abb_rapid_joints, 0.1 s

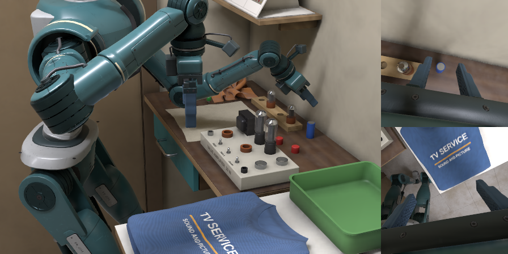R joints 103 77 -73 121 -70 113 -140, 330 -330 1119, 0 1 -100, 16 -99 -1, 110. L joints 36 5 -15 89 -13 -91 35, 623 238 931, 59 30 -75, 44 -90 -1, 46. Torso joints 401. Base. Camera 457 -1409 1567, -10 91 -41, 99 11 -1
T_ROB_R: MoveAbsJ [103.3,76.5,-73.1,121.2,-70.5,112.9,-140.1], vmax, fine, tool0;
T_ROB_R: g_MoveTo 110.0;
T_ROB_L: MoveAbsJ [36.4,4.9,-15.1,89.4,-12.8,-90.9,35.2], vmax, fine, tool0;
T_ROB_L: g_MoveTo 45.6;
Set_torso [400.6];
Set_base [0.0,0.0,0.0];

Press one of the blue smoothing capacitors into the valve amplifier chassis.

T_ROB_L: MoveAbsJ [35.3,5.3,-14.9,84.5,-12.8,-84.6,36.4], vmax, fine, tool0;
Set_base [-0.1,-0.1,0.0];
